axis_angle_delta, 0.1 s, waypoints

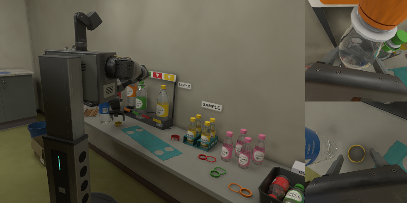R 424 -15 58, 48 14 -87, 29 -96 0, 80. L 712 16 291, 47 -57 -67, -77 -64 0, 93. Base. Camera -902 -776 629, 91 33 -27, 35 -94 4

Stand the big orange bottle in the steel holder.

right position: 0.0 0.1 -0.8; rotation: -0.11 -0.99 -0.06 0.1
left position: -0.2 0.1 -0.4; rotation: -0.47 -0.14 -0.87 0.5; gripper: 7.9
base: 0.0 0.0 0.0
